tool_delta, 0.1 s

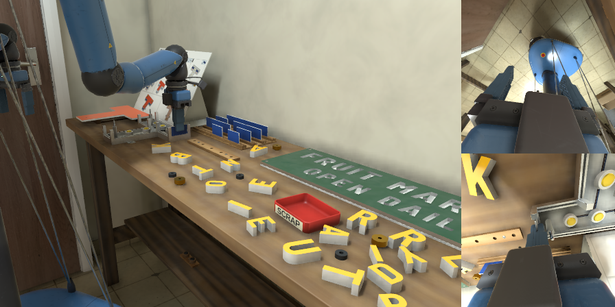R -173 320 1240, 0 100 0, -58 0 81, 2. L -680 254 1216, 0 100 0, 95 0 -33, 94. Base. Camera 360, 0 32 95, 100 1 0

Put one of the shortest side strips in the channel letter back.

R500500503500500500498 B500500500
